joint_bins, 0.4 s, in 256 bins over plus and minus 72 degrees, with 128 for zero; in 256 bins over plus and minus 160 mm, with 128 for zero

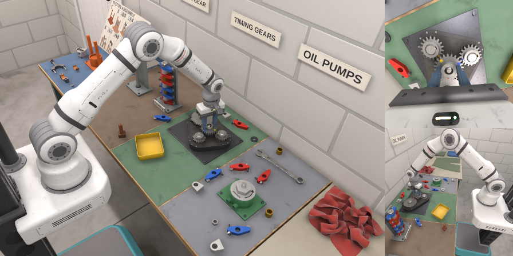R joints 1 50 89 1 42 -81, 663 -8 81, -1 1 -100, -98 19 1, 36. Torso joints 558. Base. Camera 0 -792 1009, 43 59 -68, 81 -58 1

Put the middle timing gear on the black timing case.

128 130 128 128 126 128 66 128 128 128 128
